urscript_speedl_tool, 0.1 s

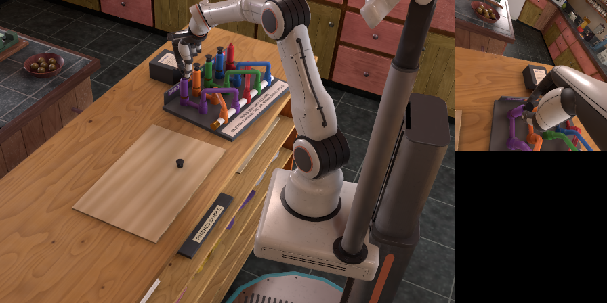R -103 1076 1668, 4 100 -6, -45 7 89, 7, tips 22 46 176, 22 85 178, 9 64 89, -14 61 80, -31 59 72. Base. Camera 1234, 3 65 76, 100 -5 0

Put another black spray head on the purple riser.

speedl(in_tool([0.000, 0.000, 0.000, 0.00, 0.00, 0.00]), a=5)
rq_move(239)
set_thumb([-0.001, -0.014, 0.001])
set_index([-0.002, 0.014, 0.002])
set_middle([0.000, 0.000, 0.000])
set_ring([0.000, 0.000, 0.000])
set_little([0.000, 0.000, 0.000])
set_base([0.000, 0.000, 0.00])
